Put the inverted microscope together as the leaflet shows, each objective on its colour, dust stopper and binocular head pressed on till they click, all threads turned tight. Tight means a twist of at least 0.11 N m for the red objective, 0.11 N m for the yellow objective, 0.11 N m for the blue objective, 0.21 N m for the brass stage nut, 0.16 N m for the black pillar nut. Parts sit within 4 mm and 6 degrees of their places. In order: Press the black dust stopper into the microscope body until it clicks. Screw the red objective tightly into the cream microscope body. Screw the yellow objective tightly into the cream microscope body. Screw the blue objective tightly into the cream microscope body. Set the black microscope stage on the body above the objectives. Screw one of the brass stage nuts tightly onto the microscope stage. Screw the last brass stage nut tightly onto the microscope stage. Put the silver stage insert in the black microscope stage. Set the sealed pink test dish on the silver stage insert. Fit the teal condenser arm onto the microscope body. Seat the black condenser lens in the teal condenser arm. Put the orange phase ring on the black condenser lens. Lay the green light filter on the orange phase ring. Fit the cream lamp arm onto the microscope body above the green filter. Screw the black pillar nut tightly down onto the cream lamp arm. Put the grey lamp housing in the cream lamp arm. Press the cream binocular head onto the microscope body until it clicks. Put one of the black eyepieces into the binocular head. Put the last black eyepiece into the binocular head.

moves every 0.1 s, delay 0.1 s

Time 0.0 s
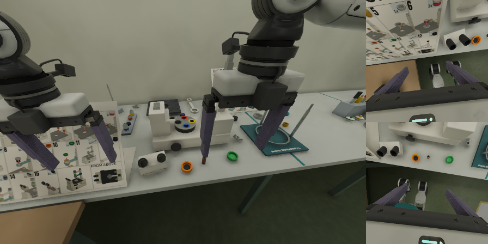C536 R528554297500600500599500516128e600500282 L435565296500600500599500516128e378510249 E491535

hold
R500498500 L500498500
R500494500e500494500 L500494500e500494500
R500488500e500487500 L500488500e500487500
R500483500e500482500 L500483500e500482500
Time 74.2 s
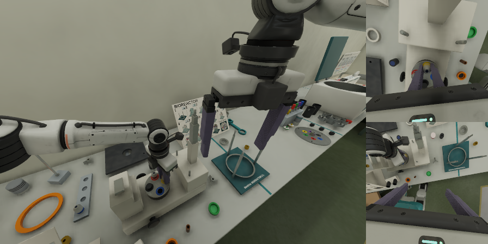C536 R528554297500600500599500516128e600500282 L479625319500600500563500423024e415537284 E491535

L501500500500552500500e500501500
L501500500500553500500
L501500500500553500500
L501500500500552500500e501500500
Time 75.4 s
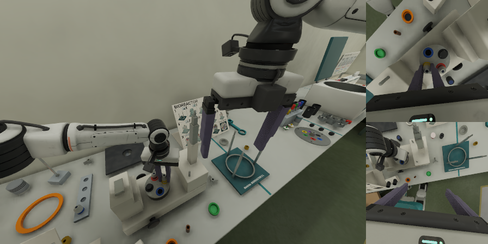C536 R528555297500600500599500516128e600500282 L479626319500600499403500526024e415539284 E491535

L500499499500530500500
L500499499500510500500
hold
hold
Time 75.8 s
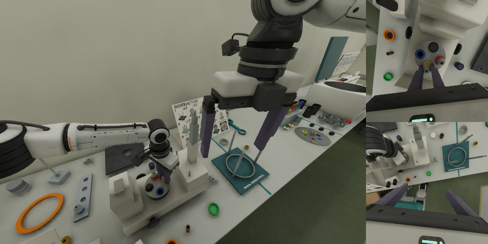C536 R528555297500600500599500516128e600500282 L479626319500600500419500559024e415540284 E491535

L500499499500500500510
L500499499500500500507
hold
hold
L499500500500496500500
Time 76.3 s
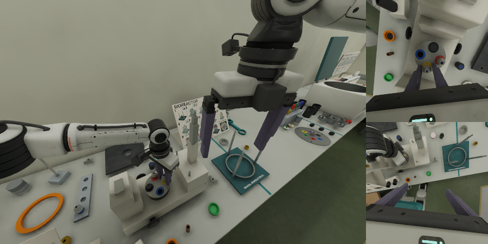C536 R528555297500600500599500516128e600500282 L479626318500600499420500560031e415540284 E491535

L499500501500477500500e501497501
L500500501500457500500
L501500500500449500500
L500500500500448500500e500498501
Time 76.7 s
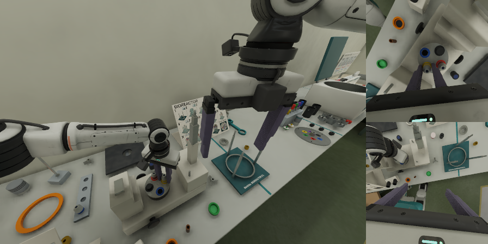C536 R528555297500600500599500516128e600500282 L479625319500600499400500509031e415540284 E491535

L500500500500448500500
L500500500500448500500
Re500500499 L500500500500448500500e501498500
L500500500500447500500
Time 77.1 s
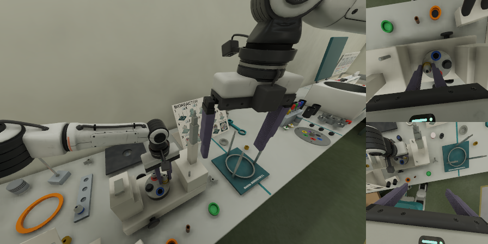C536 R528555297500600500599500516128e600500282 L479626319501600500418500443031e414539284 E491535

L500500500500447500500e500498500
L500500500500448500500
L500500500500448500500e501496500
L500500500499448500500
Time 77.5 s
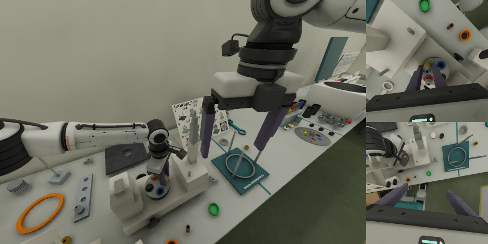C536 R528555297500600500599500516128e600500282 L479626319501600500485500401031e414538284 E491535

L500500500499448500500
L500500500500448500500e500499500
L500500500500448500500
L500500500500448500500e501495500
